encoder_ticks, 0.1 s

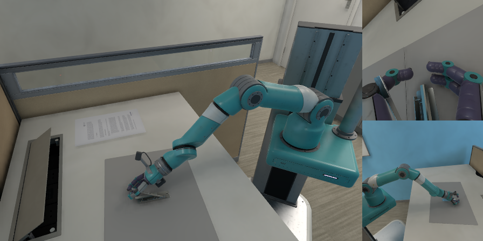R joints 48 64 75 -13 -22 143, 525 -482 24, 65 -57 -51, -76 -44 -47, 19, tips 0 -19 108, 10 12 109, -10 16 107. Torso joints 456. Camera 914 -137 657, -75 -32 -57, -40 92 1
2594,2782,2899,1904,1795,3674,19,0,-19,108,10,12,109,-10,16,107,456

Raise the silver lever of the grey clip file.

2598,2796,2892,1880,1780,3714,18,0,-19,107,10,10,109,-10,18,108,455
